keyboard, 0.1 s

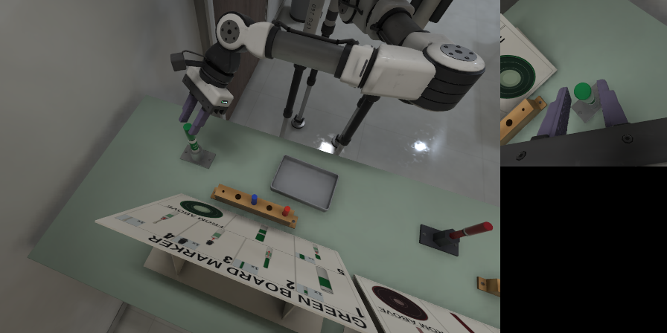R -133 490 356, -51 77 -38, -60 0 80, 34. Camera 644, 2 89 45, 100 -2 0

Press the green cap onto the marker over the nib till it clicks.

> d10 r13 w6 z16
